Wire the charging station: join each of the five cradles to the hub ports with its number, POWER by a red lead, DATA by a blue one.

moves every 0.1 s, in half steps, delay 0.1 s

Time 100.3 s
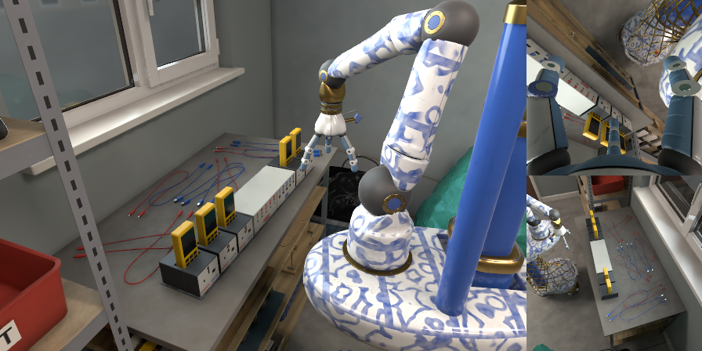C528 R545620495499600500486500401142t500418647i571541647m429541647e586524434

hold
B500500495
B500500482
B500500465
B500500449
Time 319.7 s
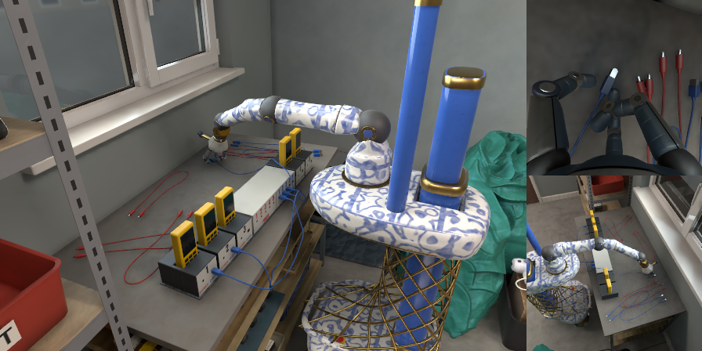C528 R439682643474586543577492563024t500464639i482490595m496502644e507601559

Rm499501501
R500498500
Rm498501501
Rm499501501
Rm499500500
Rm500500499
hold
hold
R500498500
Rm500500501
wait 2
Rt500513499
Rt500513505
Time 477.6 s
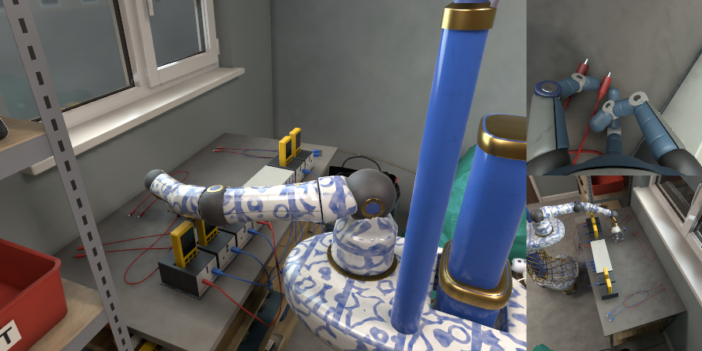C528 R432681527523581554597486481021t500469638i482489596m497502644e471618433

hold
hold
hold
R498506501499494496500
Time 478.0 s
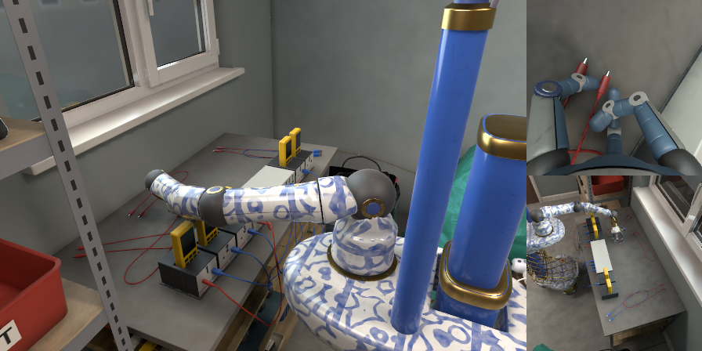C528 R432681527523581554597485481022t500469638i482489596m497502644e471618433

R494504502499490496500
R491506502
R489506502
hold
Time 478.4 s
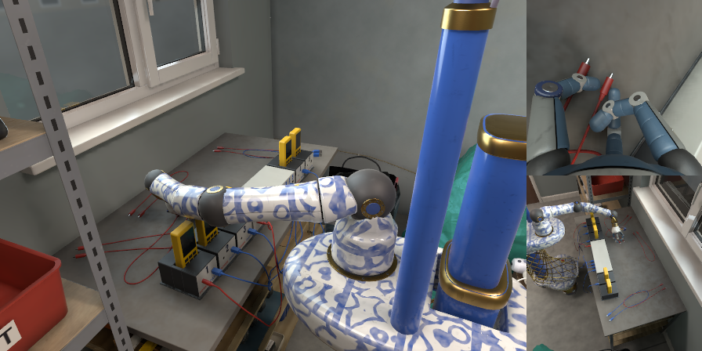C528 R430681528521581555598485485021t500470637i482489596m497502644e471618435

hold
R507506499m499500500
R511506498
R509506498
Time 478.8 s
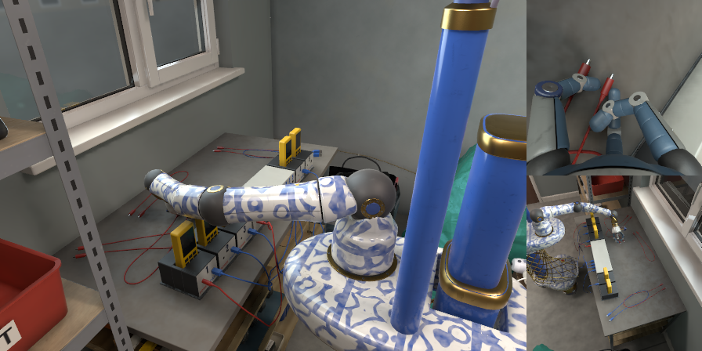C528 R431681528521581555598485485021t500470638i482489596m496502644e471618433

hold
hold
R500506500497500497500
R496506501
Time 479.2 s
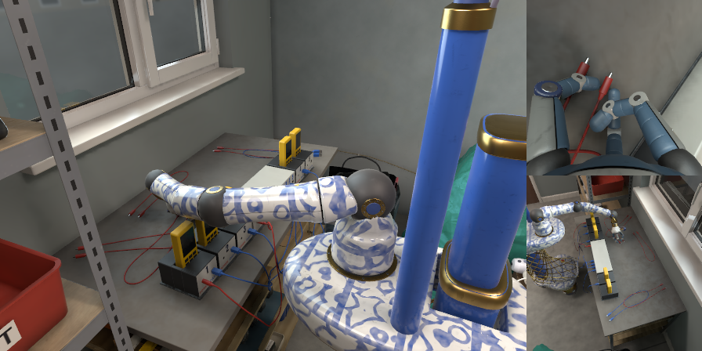C528 R431681528521581555598485485022t500469638i482489596m496502644e471617434

R496506501499500498500
R496506501
hold
R502506499
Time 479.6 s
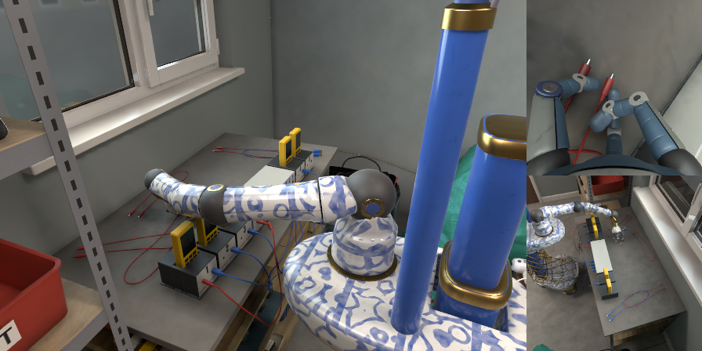C528 R430681528521581554598485485021t500470637i482489596m496502644e471617435

R507506496
R513506497
hold
R506504500
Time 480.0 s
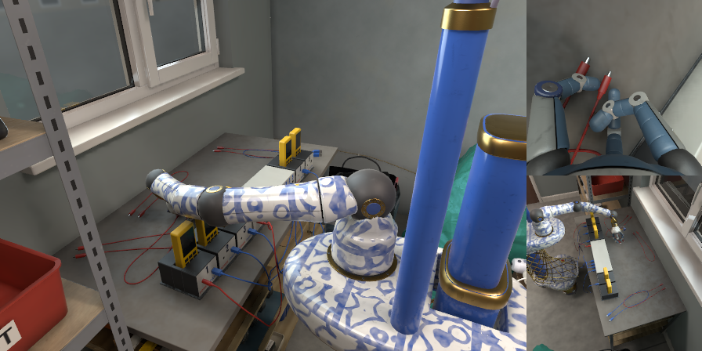C528 R431681528521581554598485485022t500469638i482489596m496502644e470617433

hold
hold
hold
hold
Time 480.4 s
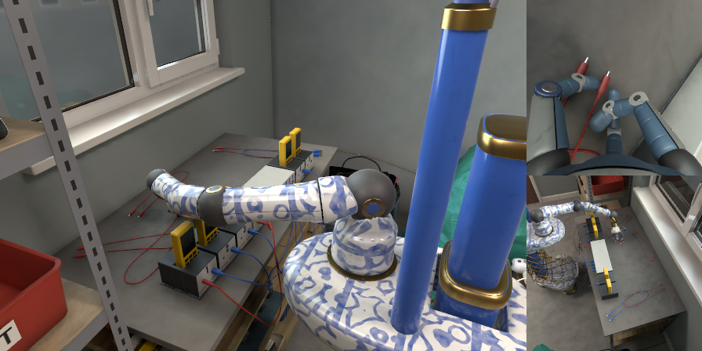C528 R431681528521581554598485485022t500469638i482489596m496502644e470617433

R497506500500496497500
R494506500500494497500
R490506501
R487506503
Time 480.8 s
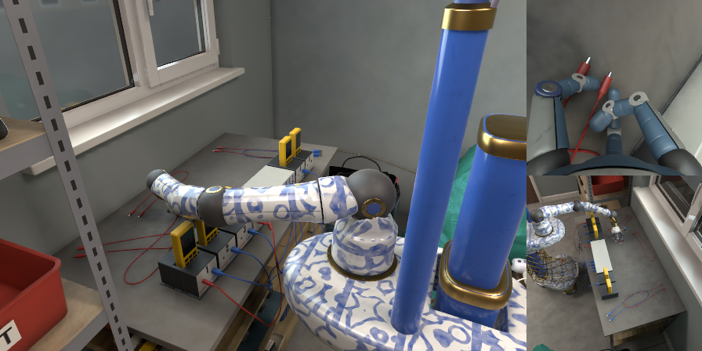C528 R430681528520581555598485487021t500470638i482489596m496502644e471617433

R491506502
R500506500500500497500
R507506499
R513506500
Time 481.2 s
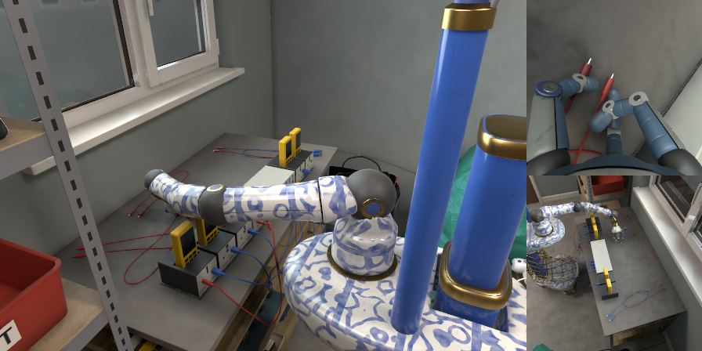C528 R429681528519581555598485487021t500470637i482489596m496502644e471617433

R510506499
hold
hold
R497504500
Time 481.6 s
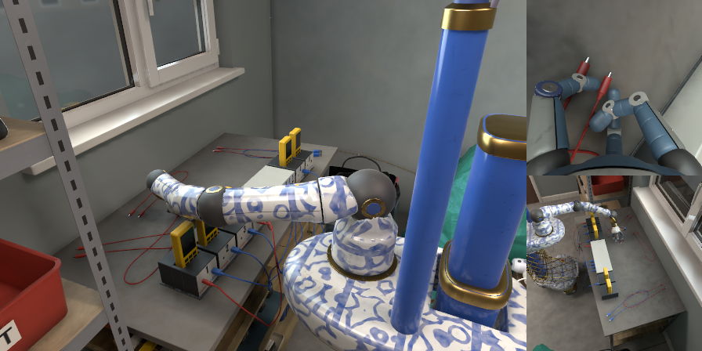C528 R430681528519581555598485488021t500470638i482489596m496502644e470617432

R494504500
R496506501500498497500
R497506503
hold
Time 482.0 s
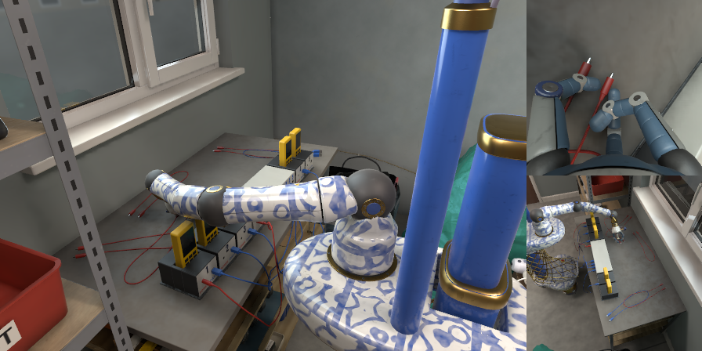C528 R429681528519581556598485488021t500471637i482489596m496502644e471617433

hold
R507506499
R511506498
R510504499
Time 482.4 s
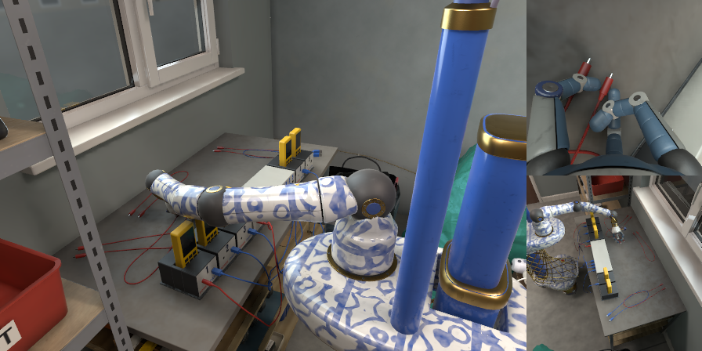C528 R430681528519581556598485488022t500469638i482489596m496502644e470617432

R506504500
R503504500
hold
hold
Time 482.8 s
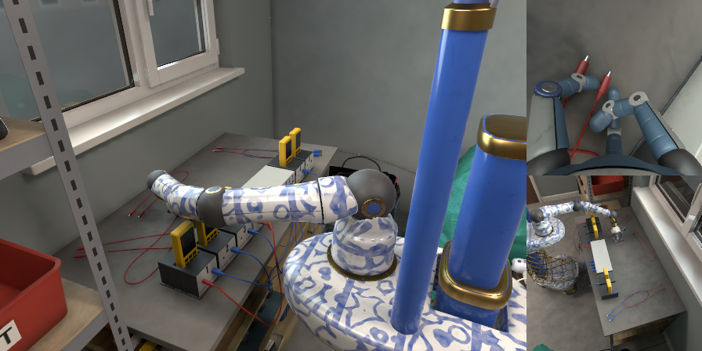C528 R431681528519581556598485489022t500469638i482489596m496502644e470617431

hold
R499482493499502498500
R494460484502504499500
R491446471504508499500
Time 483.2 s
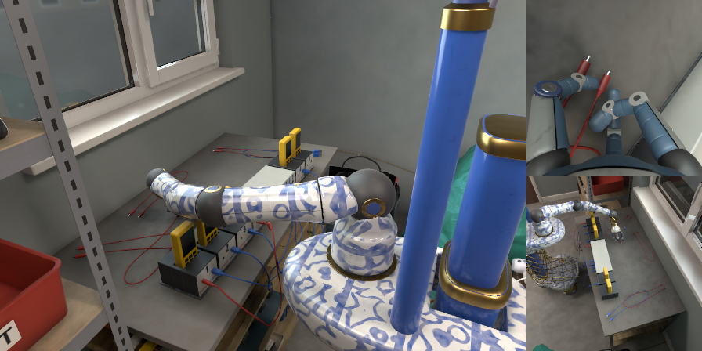C528 R430677526520581556598485487022t500468638i482489596m496502644e470615430

R487448461504510499500e496490471
R485460461503508500500e498494473
R485478468503506500500e497492484
R493488482502504499500e501496492
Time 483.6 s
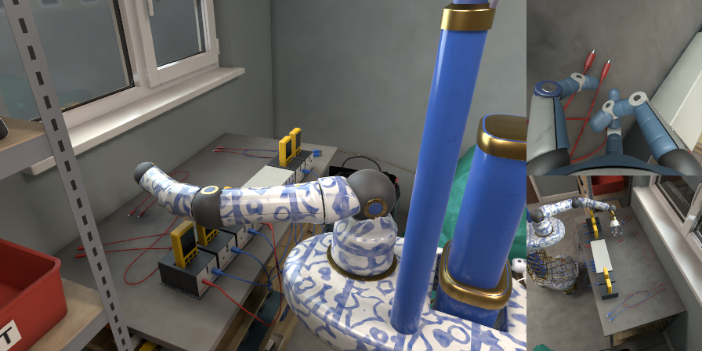C528 R427669518523579557597485481022t500468638i482489596m496502644e469612424

hold
hold
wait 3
R501502502
hold
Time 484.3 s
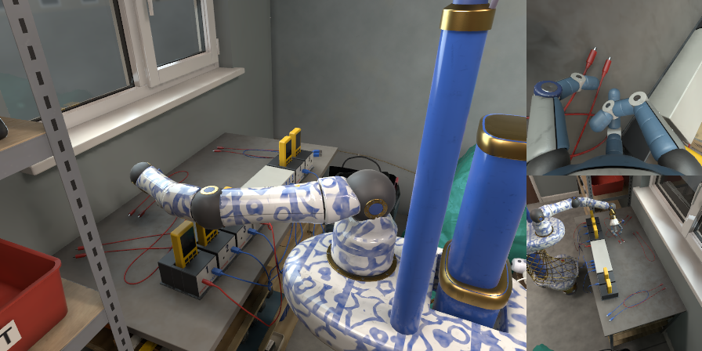C528 R427668518524579556597485480022t500468638i482489596m496502644e469612424

hold
hold
B503500500
B510500500
B517500500
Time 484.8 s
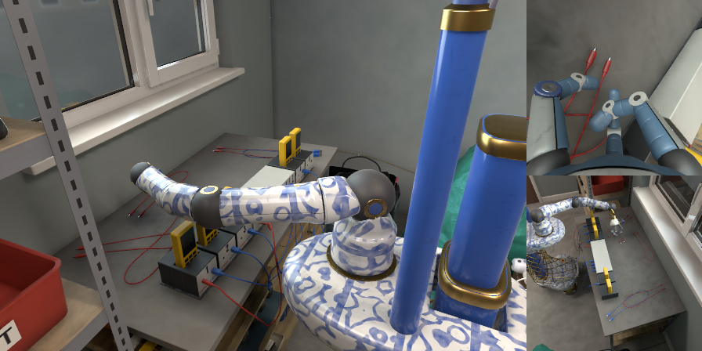C528 R426668518524579556597485480022t500468638i482489596m496502644e467612425

B519500500
B514499500
hold
hold
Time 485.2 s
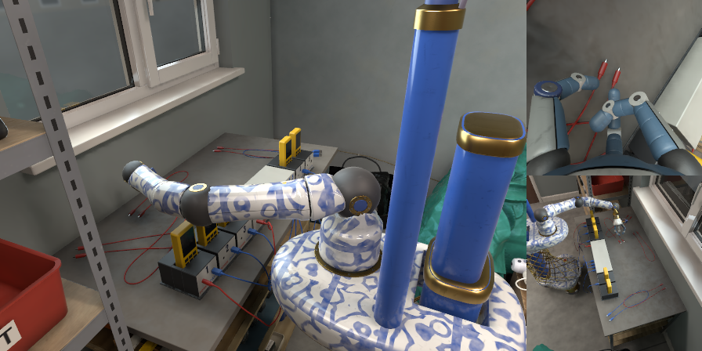C528 R420669522524579556597485480022t500468638i482489596m496502644e462612428

hold
hold
hold
hold
